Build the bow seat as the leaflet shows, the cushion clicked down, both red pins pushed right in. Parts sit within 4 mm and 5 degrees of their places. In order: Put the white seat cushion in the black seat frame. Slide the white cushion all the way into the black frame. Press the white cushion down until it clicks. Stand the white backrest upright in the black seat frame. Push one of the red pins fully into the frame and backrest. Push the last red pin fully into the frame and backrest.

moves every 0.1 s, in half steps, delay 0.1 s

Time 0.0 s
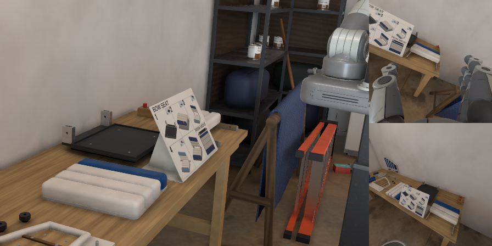C516 R648593753408524532523465591152t500408676i530590678m500590678r470590678e689482713

hold
B502500504
B508500513
B515500525
B523501538
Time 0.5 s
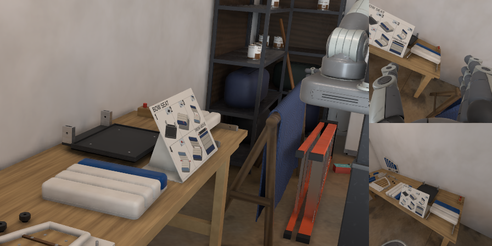C516 R642593754407524529520465592152t500408676i530590678m500590678r470590678e683482716

R494500500 B530501550
B535502558
B539502565
B543503570
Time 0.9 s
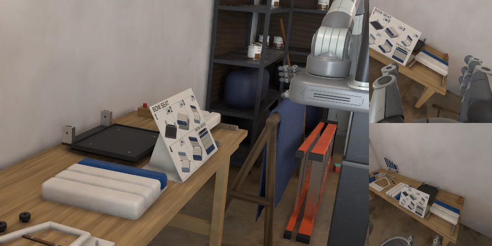C516 R608593756404524512503465594152t500408676i530590678m500590678r470590678e656482726

B545503574
B546503575
B545503574
B543503571
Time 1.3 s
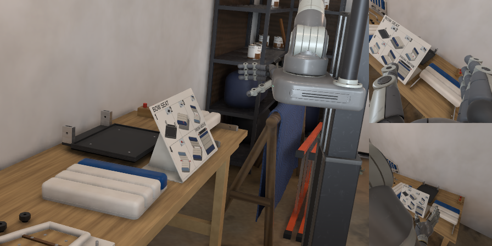C516 R565593751403524490482465592152t500408676i530590678m500590678r470590678e618482732

B540503565
B535502557
B530502548
B523501538
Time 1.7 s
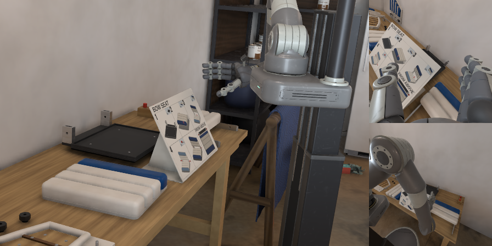C516 R532593739407524473466465587152t500408676i530590678m500590678r470590678e588482731

B516501526
R504500501 B509501514
R505500503
hold
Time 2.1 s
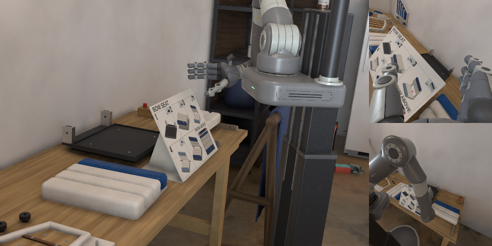C516 R523593735408524468461465585152t500408676i530590678m500590678r470590678e579482730

hold
hold
hold
R478494488501494496500t500508500i500492500m500492500r500492500 B500500500
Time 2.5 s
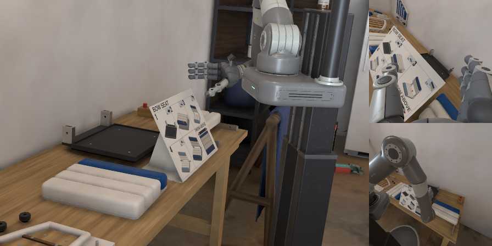C516 R523593735408524468461465585152t500408676i530590678m500590678r470590678e580482730

R455490474502488492500t500512500i500488500m500488500r500488500
R429484462503482486500t500511500i500489500m500489500r500489500
R416480455504480483500t500508499i500491499m500491499r500491499
R412480448506478483500t500506499i500496499m500496499r500496499
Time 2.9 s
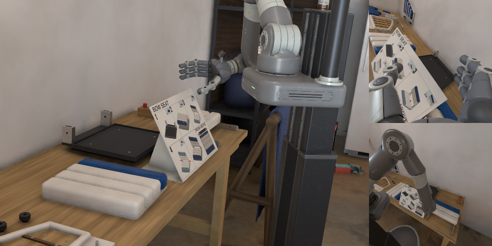C516 R510590728415533458448468579133t500420677i530576678m500576678r470576678e567475723

R412480446507476481500t500501500i500501500m500501500r500501500
R413480444509476480500t500506502i500495501m500495501r500495501
R413480442511478480500t500499500i500498500m500498500r500498500
R417482436513478481500t500505501i500497501m500497501r500497501
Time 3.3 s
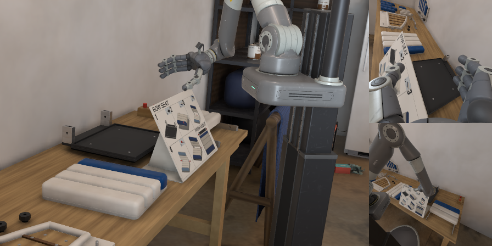C516 R491587715430547446431472566125t500424677i530572679m500572679r470572679e553466708

R417484434515478481500t500518501i500491501m500491501r500491501
R417486434517478481500t500502500i500499500m500499500r500499500
R418488432517480481500t500507500i500496500m500496500r500496500
R421492429521480481500t500492498i500506499m500506499r500506499
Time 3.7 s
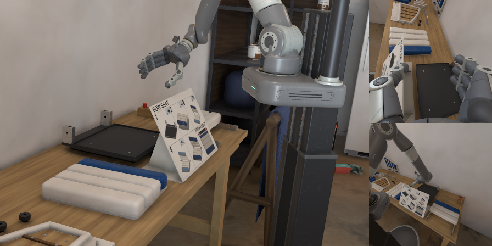C516 R473584700447563443417477551114t500431678i530568679m500568679r470568679e543460693

R421496429523480483500i500505499m500505499r500505499
R421500429524482485500
R421504429526484486500
R421510427528486488500
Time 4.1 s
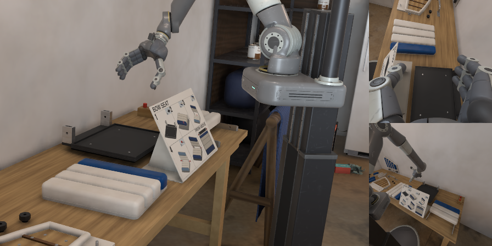C516 R456584685464578449408480534124t500426676i530573678m500573678r470573678e534459678

R423516428529486493500
R423522430528486495500
R424526434528488496500
R425532434527490500500
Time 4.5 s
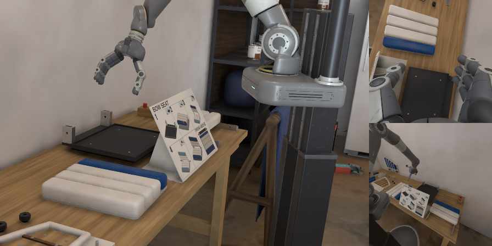C516 R439589670474589463404480520124t500426676i530573678m500573678r470573678e525462665

R427536435526492504500
R429542437523492506500
R428546441521492505500
R429550444521492507500e454546435
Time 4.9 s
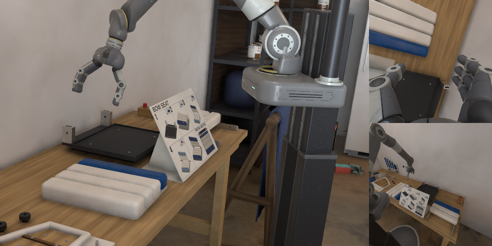C516 R423598656473594477404475509124t500425676i530573678m500573678r470573678e514470653

R430552442518494511500e458550436
R433556445518494513500
R434560449516494512500
R436562449513494514500
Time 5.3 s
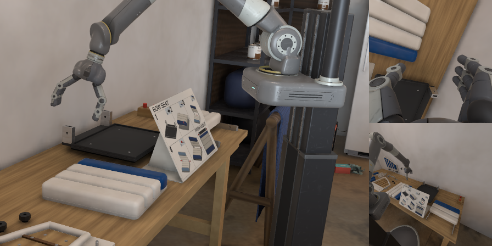C516 R407610643467594487406467500124t500425676i530573678m500573678r470573678e505482640

R436564451511496515500
R438566452509496515500
R439568454509494515500
R441570457506494516500
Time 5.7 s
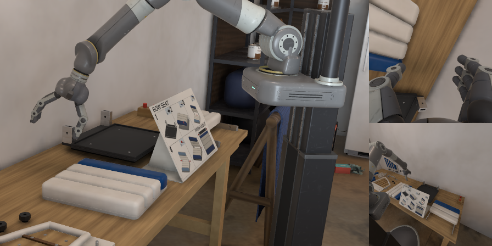C516 R393624632459591493409458493124t500425676i530573678m500573678r470573678e497498631

R445568458504496516500
R455558466503498513500
R466544477502498509500
R483524492
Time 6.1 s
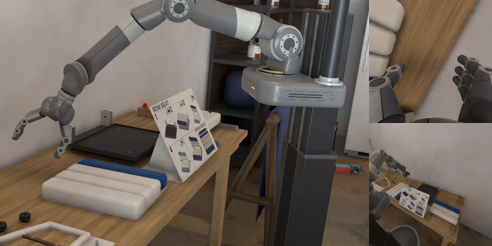C516 R382636623451587494413451490124t500425676i530573678m500573678r470573678e493514626

hold
R501502504500500502500
R501502504
hold
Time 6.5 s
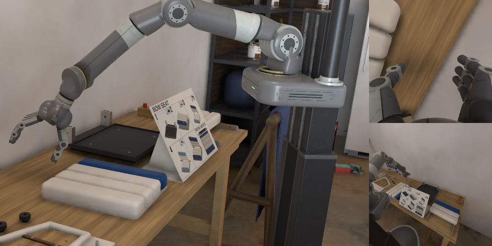C516 R382637623450587494414450490124t500425676i530573678m500573678r470573678e493515626

hold
hold
R501500502
R501500504
hold
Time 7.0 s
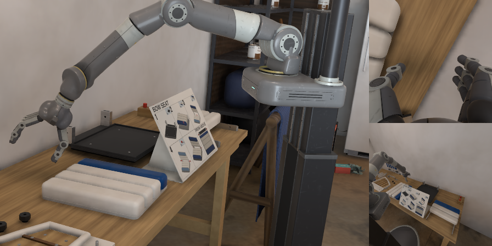C516 R382637624450587494414450490124t500425676i530573678m500573678r470573678e493514627

hold
hold
R504516499
R506536499
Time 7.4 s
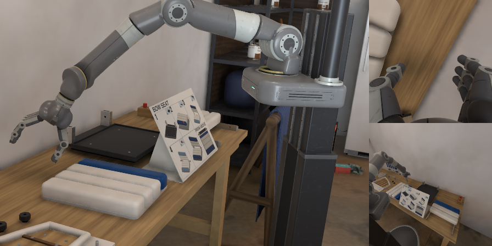C516 R382638624450587494414450490124t500425676i530573678m500573678r470573678e492515627

R506552499
R505552497
R527538492
R549518485501500502500
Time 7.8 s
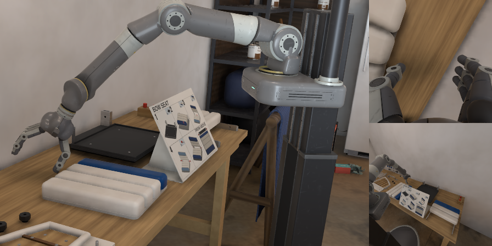C516 R385648623451587494414450490124t500425676i530573678m500573678r470573678e491520628

R563506478
R569504478
R569504478t500497499
R572504476
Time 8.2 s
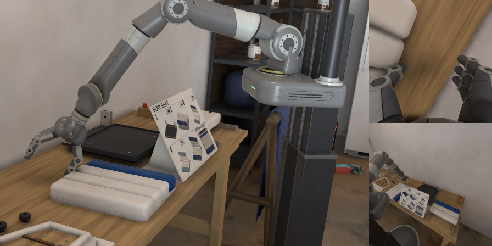C516 R398648619449586495415449489121t500429677i530573678m500573678r470573678e493511629

R574504475t500494499
R572506476
R572506476t500493498
R569506478t500492498e504478517
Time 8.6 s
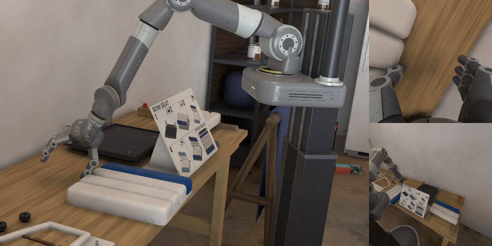C516 R413648614450586495414449489122t500428676i530573678m500573678r470573678e495503630

R558506481t500492498e502484517
R545506486e502490509
R527504490e501496504
Rt500494499e499500504
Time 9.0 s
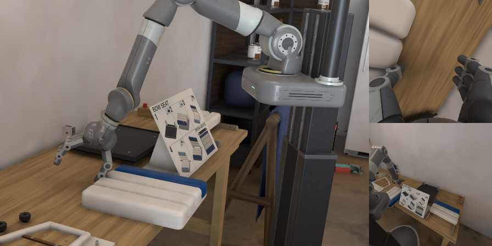C516 R422649611450586495414450489125t500425676i530573678m500573678r470573678e496500632

R502504499498500500500
hold
hold
Rt500498499
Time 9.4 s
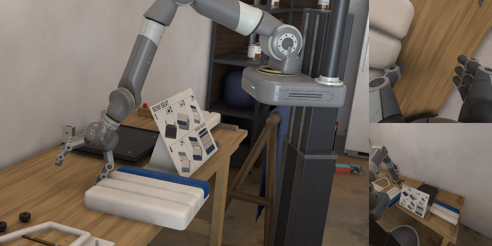C516 R423649610450587494414450489128t500422675i530573678m500573678r470573678e496500633

R495496503
R482480508t500499500
R475454508t500510501i500492500m500492500r500492500
R484422504t500515501i500488500m500488500r500488500
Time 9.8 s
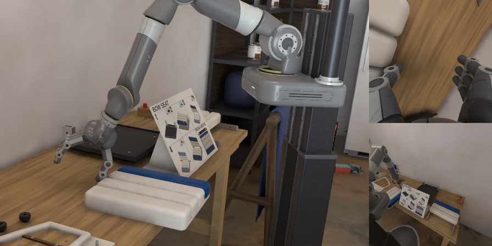C516 R420646611450587494414450489129t500421675i530573678m500573678r470573678e496499633

R495400503i500488500m500488500r500488500
R500392500t500509500i500488500m500488500r500488500
R500392500t500505500i500495500m500495500r500495500
R500394500t500506500i500495500m500495500r500495500
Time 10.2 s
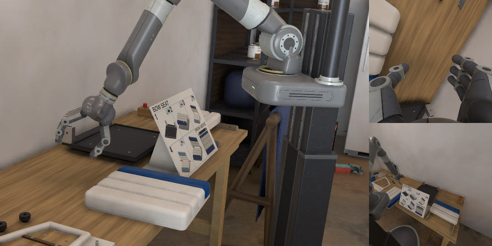C516 R419622612450586494414449489098t500435676i530557678m500557678r470557678e509480627

R498392500t500508500
R500392500t500505501i500494500m500494500r500494500
R500392500t500501500i500499500m500499500r500499500
R500394500t500503500i500498500m500498500r500498500
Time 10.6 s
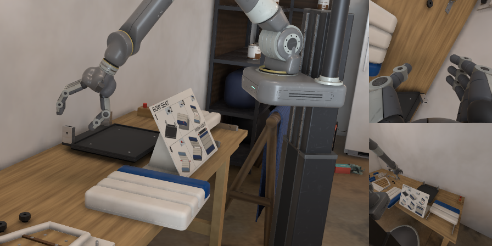C516 R419598612450586493414449489089t500441676i530553678m500553678r470553678e523468620

R500404500t500516499i500493500m500493500r500493500
R500424500t500502500i500501500m500501500r500501500
R498450500i500503500m500503500r500503500
R498478500
